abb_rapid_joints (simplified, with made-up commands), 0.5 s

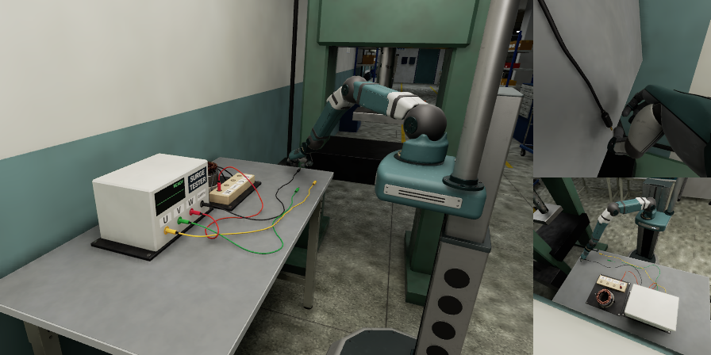R joints 37 73 69 -13 -54, 644 -471 30, 3 -64 -77, 100 5 0, 14, tips 17 26 106, 17 68 108, 6 43 74. Torso joints 707. Base. Camera -16 1090 572, 45 -83 -34, -87 -49 2
MoveAbsJ [37.5,72.9,68.6,-13.4,-54.3], v10, fine, tool0;
g_MoveTo 14.0;
Set_thumb [17.3,26.5,106.4];
Set_index [17.3,67.5,107.8];
Set_middle [6.1,43.5,74.0];
Set_torso [706.6];
Set_base [0.0,0.0,0.0];

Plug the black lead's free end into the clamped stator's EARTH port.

MoveAbsJ [37.5,76.6,65.1,-12.7,-52.8], v60, fine, tool0;
g_MoveTo 9.7;
Set_thumb [17.3,31.5,106.4];
Set_index [17.3,62.5,107.8];
Set_middle [6.0,43.5,74.2];
